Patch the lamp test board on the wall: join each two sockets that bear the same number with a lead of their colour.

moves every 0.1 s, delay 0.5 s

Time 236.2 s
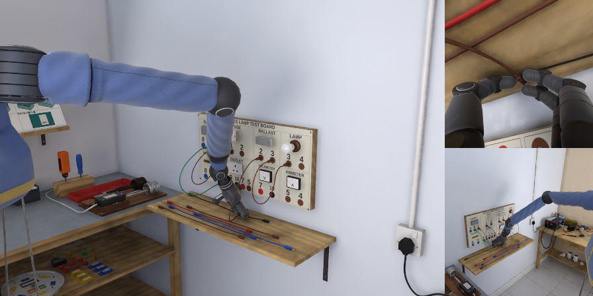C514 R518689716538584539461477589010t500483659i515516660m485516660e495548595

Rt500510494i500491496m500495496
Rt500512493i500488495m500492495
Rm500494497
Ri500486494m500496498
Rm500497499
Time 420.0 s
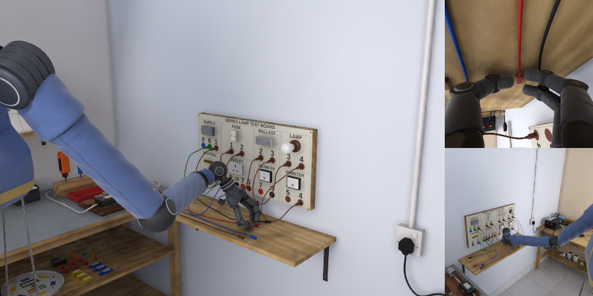C514 R527690685554584493544480588016t500480659i515519660m485518660e444635580

hold
R499498498i500499500
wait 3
R499499500
R498500500
hold
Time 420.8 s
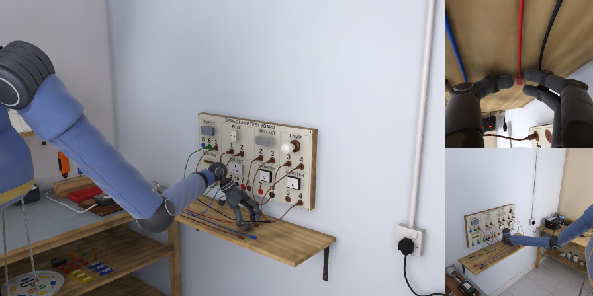C514 R528690685554584493544480588016t500480659i515519660m485518660e444635580

R498500500
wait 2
Rt500505500i500496501m500496500
Rm500495500
Rt500505500i500496501m500495500
Rt500504500i500495500m500495500
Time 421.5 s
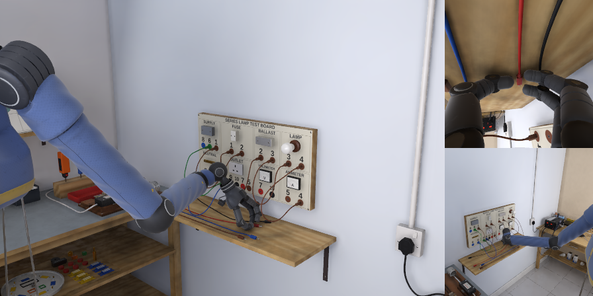C514 R528690685554584493544479588016t500480659i515518660m485518660e443636580

Rt500504500i500495500m500495500
Rt500504500i500495500m500495500
Rt500504500i500495500m500496500
Rt500501498i500498499m500499499
Rt500506495i500494497m500496497
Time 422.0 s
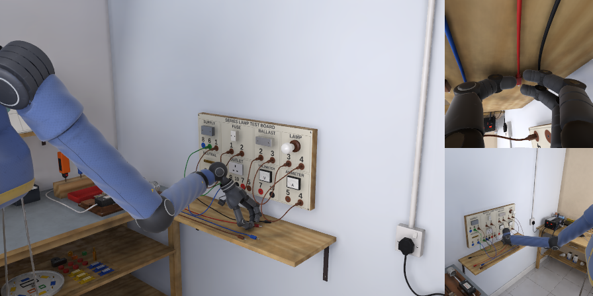C514 R528690685554584493544479587007t500485659i515516660m485513660e443636580

Rt500510492i500490495m500493495
Rt500511492i500488494m500492495
Rt500512493m500494497
R498499499
R498495498i500486495
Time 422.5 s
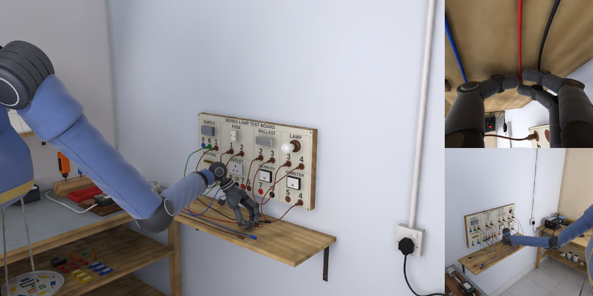C514 R527690685554584493544479587000t500488659i515515660m485508659e443636580

R498489498i500486494
R497480497t500510494m500497499
R496474496t500507496i500489494m500499500
R496481497
Rt500508495i500487494m500497499
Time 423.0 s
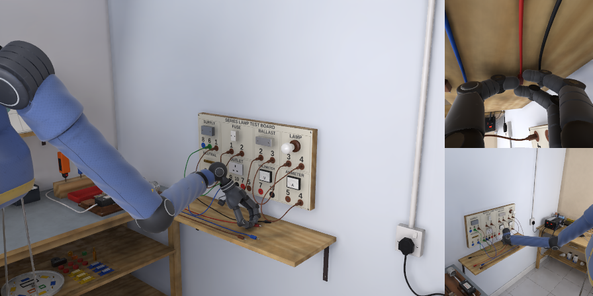C514 R527690685554584493544479588000t500490658i515516660m485502656e443636580

Ri500488494m500498499
Rt500505497i500491495m500500501
hold
hold
R491491492499492500500t500507496i500489494m500498499
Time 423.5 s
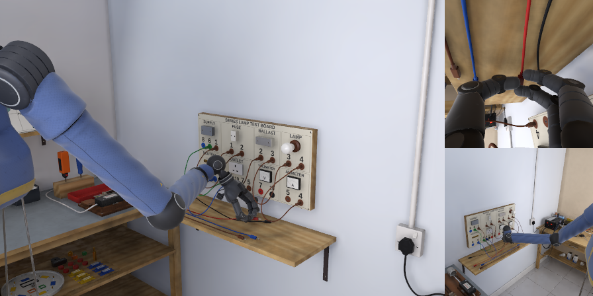C514 R526683684554584493543479588000t500491658i515516662m485502657e452631576

R483485486497485499500
R479486482497482499500t500508495i500488494m500497499
R478491483497482499500t500510494i500486493m500496498
R476496484497482499500t500512492i500485491m500495497
R476499487497482499500t500513491i500483490m500493496
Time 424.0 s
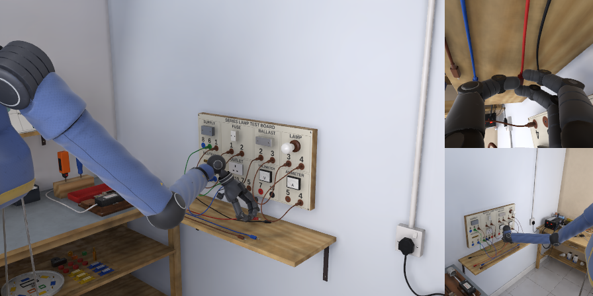C514 R526682684554584493542480588000t500490658i515516662m485503658e452631577

R478503494497482499500t500515490i500481489m500492496
R484504503497482498500t500516489i500480488m500491495
R495503513497482498500i500479487e449527508
R507500519497482499500
R513498521497482499500t500514491
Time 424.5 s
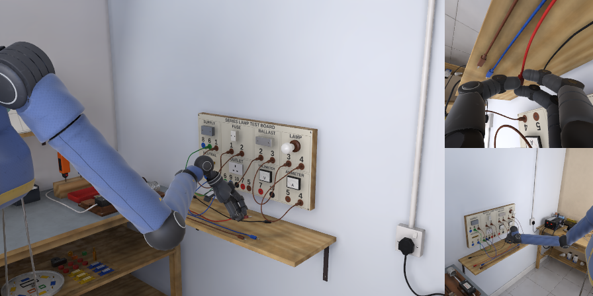C514 R514678675555583508509485598000t500491658i515516663m485502657e453638556

R515496521498482498500t500513492i500490495m500489495
R516494520498482498500i500491495
R516491519498482498500
R516489518498482498500t500514491i500490494
R516488518498482498500m500488494
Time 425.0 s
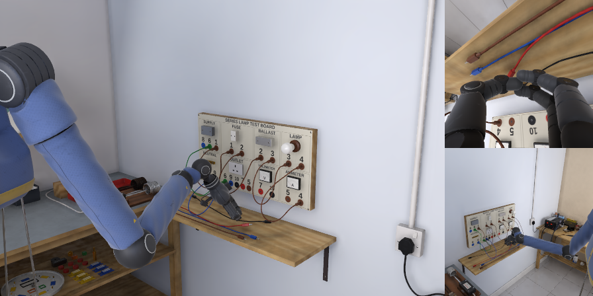C514 R512680681551583521475491596000t500495655i515505657m485502656e432651553

R516485518498482498500t500514490
R515485515498484498500i500490493
R508490508499490499500t500514490
R502495502
hold
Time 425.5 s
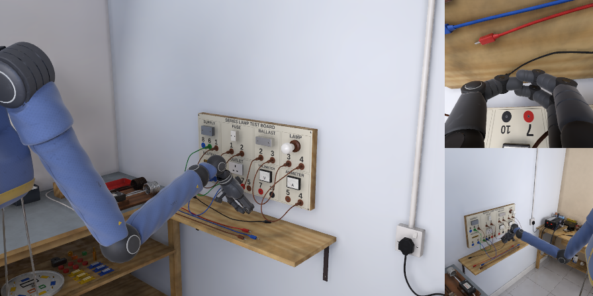C514 R521677693544583534443497582000t500496656i515504658m485502657e418653566

hold
hold
hold
hold
hold
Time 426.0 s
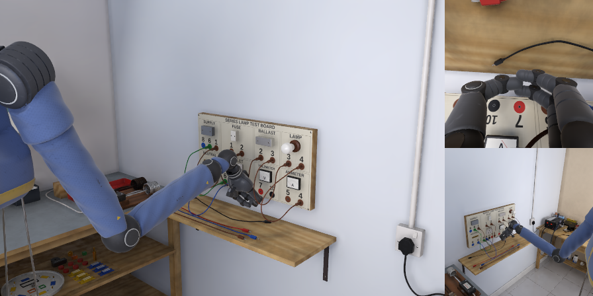C514 R526673698538584539428500570000t500496657i515504658m485503657e417650577

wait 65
R492497493500502500500t500513491i500491494m500489495
R485497486500505500500t500504495i500498497m500497498
R480496481501510500500t500492500i500508500m500509501
R479494479503515500500t500486503i500513502m500514503e507507471
R478493477503517500500t500487503i500511502m500513503e515504468
R477492477502517501500m500508502e527498465
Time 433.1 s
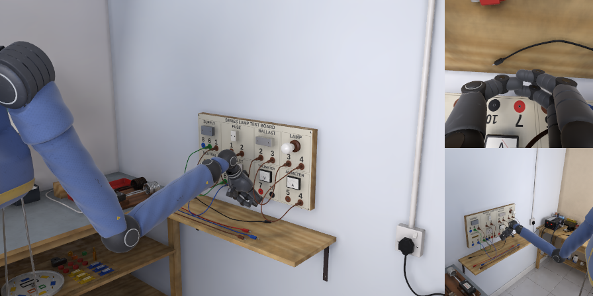C514 R526673698538583539429500570000t500496657i515504658m485503657e417650577

R479492479502517501500e537492467
R482493481502518501500
R485494483502518501500
R489495484502517501500
R491495485503517501500
